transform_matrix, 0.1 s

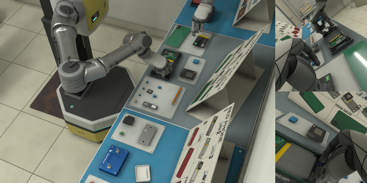R 569 -179 24, 0 16 -99, 100 -2 0, 3, tips 17 37 123, 18 65 124, 7 47 80, -11 43 71. L 642 96 62, 0 -21 -98, 0 98 -21, 28, tips 15 -20 122, 17 -82 124, 7 -47 81, -11 -43 72. Camera 1024 -1226 1292, -31 55 -78, 91 42 -7
right matrix: 0.018 1.000 0.001 0.569 0.986 -0.018 0.163 -0.179 0.163 -0.002 -0.987 0.024; gripper: 0.003; thumb: 0.017 0.037 0.123; index: 0.018 0.065 0.124; middle: 0.007 0.047 0.080; ring: -0.011 0.043 0.071
left matrix: -1.000 -0.003 0.003 0.642 -0.003 0.978 -0.209 0.096 -0.003 -0.209 -0.978 0.062; gripper: 0.028; thumb: 0.015 -0.020 0.122; index: 0.017 -0.082 0.124; middle: 0.007 -0.047 0.081; ring: -0.011 -0.043 0.072

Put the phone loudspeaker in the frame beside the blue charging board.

right matrix: 0.016 0.999 -0.046 0.563 0.992 -0.010 0.122 -0.179 0.122 -0.048 -0.991 0.027; gripper: 0.001; thumb: 0.018 0.038 0.123; index: 0.018 0.064 0.124; middle: 0.006 0.047 0.080
left ring: -0.011 -0.043 0.071
